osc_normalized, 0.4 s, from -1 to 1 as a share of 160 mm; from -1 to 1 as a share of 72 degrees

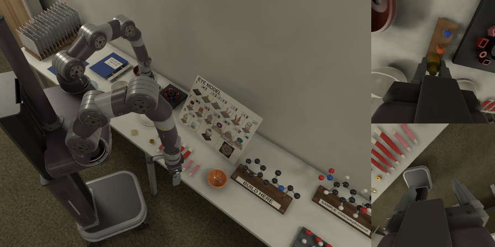R 345 -302 206, 0 0 -100, 0 -100 0, 94. L 422 364 49, -1 0 -100, 55 -84 0, 32. Base. Camera 162 -811 1275, 25 55 -80, 93 -37 4

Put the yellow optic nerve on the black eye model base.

[0.000, 0.000, 0.000, 0.000, 0.000, 0.000, -1.00, -0.003, -0.001, 0.024, 0.000, 0.000, 0.000, 0.52, 0.000, 0.000, 0.000]
